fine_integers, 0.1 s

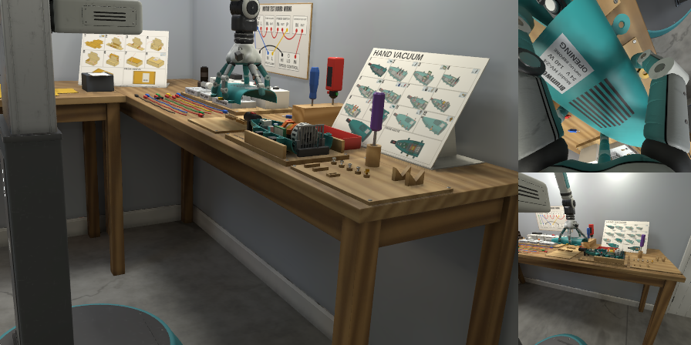R 525 72 966, 0 0 -100, -2 100 0, 158, tips 0 -119 127, 66 -21 147, 57 78 143, -57 79 144, -68 -20 147. Base. Camera -216 -1405 1179, 46 84 -27, 88 -47 4
52460,7222,96612,-341,31374,0,15810,0,-11872,12673,6622,-2064,14669,5663,7803,14301,-5722,7850,14394,-6753,-2018,14659,0,0,0

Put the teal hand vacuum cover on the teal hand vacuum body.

52863,1301,97092,-318,31383,-94,15810,0,-11858,12661,5037,-1958,14672,4357,7529,14656,-4263,7466,14836,-4823,-1628,14652,-3,2,1
